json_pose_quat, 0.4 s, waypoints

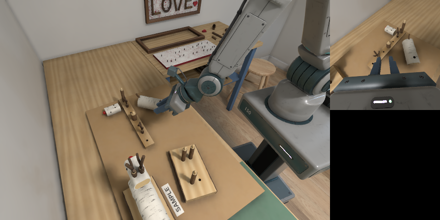R 527 -146 161, 58 -42 -70, -58 -81 0, 22. Camera 656 283 619, -23 -65 -72, -94 33 1
{"arm": {"position": [0.527, -0.146, 0.161], "rotation": [0.119, 0.878, -0.281, 0.369], "gripper": 0.022}}

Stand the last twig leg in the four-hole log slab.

{"arm": {"position": [0.594, -0.298, 0.137], "rotation": [0.133, 0.868, -0.325, 0.350]}}
